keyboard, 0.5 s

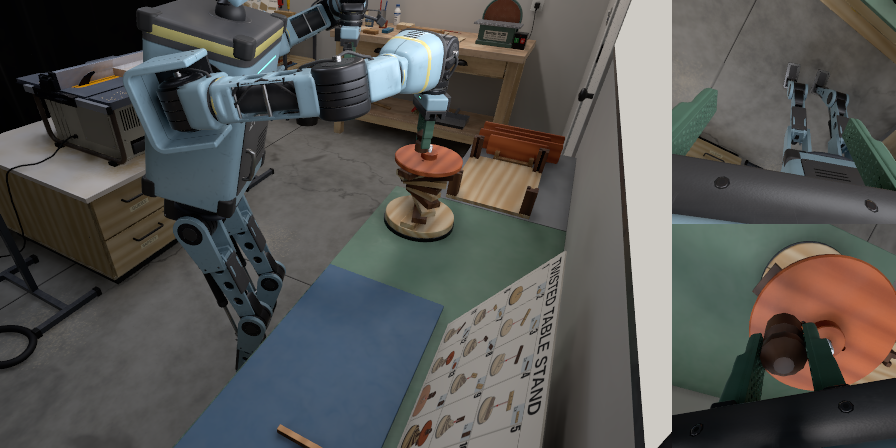R 226 416 969, -1 100 0, -11 0 99, 33. L 50 337 1300, 1 100 0, -13 0 -99, 110. Base. Camera 687, 2 57 82, 100 -3 0

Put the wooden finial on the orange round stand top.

R> d12 r5 w26 q3 x33
